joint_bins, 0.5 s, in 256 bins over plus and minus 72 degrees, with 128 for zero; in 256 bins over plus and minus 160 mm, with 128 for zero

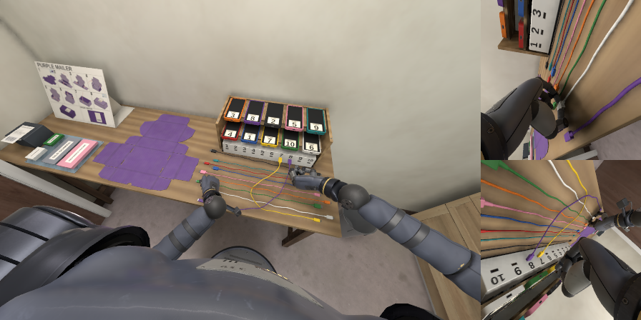R joints 29 56 -62 114 54 -19 -113, 510 -121 123, 93 32 -20, -38 76 -53, 0, tips 21 44 80, 17 48 124, 6 43 75, -10 40 66, -22 39 60. L joints -15 15 -29 116 -45 -78 26, 379 241 2, 4 59 -81, -100 -2 -6, 4, tips 17 -33 106, 18 -60 108, 7 -43 64, -10 -41 57, -22 -41 52. Torso joints 766. Base. Head 14 55. Camera 121 17 666, 56 14 -82, 24 -97 0

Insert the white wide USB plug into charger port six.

128 128 128 128 128 128 128 0 128 128 128 128 128 128 128 128 128 128 128 128 128 128 128 128 128 128 132 129 125 125 0 128 130 129 128 126 129 128 128 128 128 127 128 128 127 128 128 128 128 128 128 128
